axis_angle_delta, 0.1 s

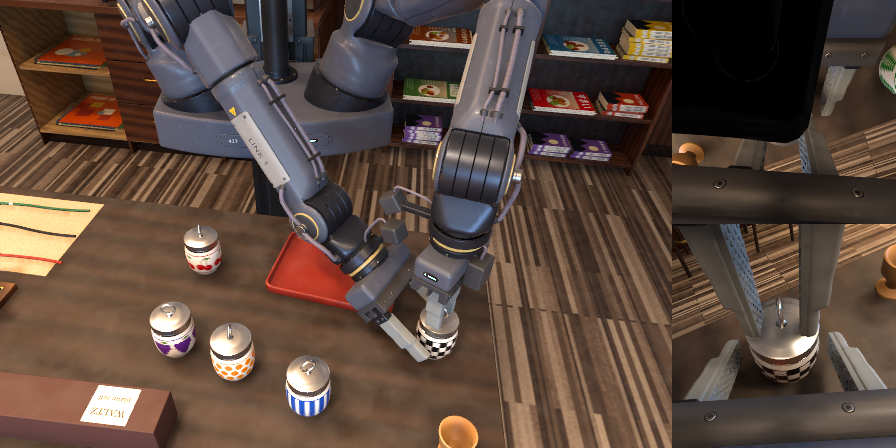R 590 227 813, 49 67 -56, 81 -59 0, 75. L 594 231 858, 0 0 -100, -75 66 0, 25. Camera 1036 54 1371, -77 6 -63, 6 100 3

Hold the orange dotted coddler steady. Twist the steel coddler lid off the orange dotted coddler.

right position: 0.0 0.0 0.0; rotation: 0.67 0.69 0.25 0.1
left position: 0.0 0.0 0.0; rotation: 0.24 -0.10 -0.97 0.1
